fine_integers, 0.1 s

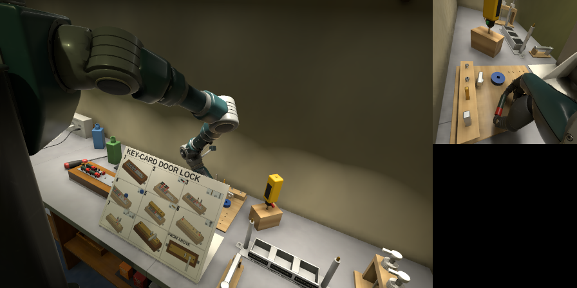R 347 -464 27, 7 -32 -94, -96 -28 2, 31, tips 15 13 124, 15 75 125, 6 44 67, -10 41 60, -21 41 54. Base. Camera -395 -277 637, 88 -21 -42, -18 -98 11
34706,-46447,2680,23272,-17316,3717,3115,1473,1308,12432,1457,7459,12519,611,4387,6705,-973,4113,5977,-2143,4070,5391,0,0,0

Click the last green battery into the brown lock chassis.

34163,-46191,2635,22015,-18573,3636,1623,1515,1874,12341,1560,6987,12452,609,4388,6695,-985,4083,6001,-2077,4053,5417,-3,0,2
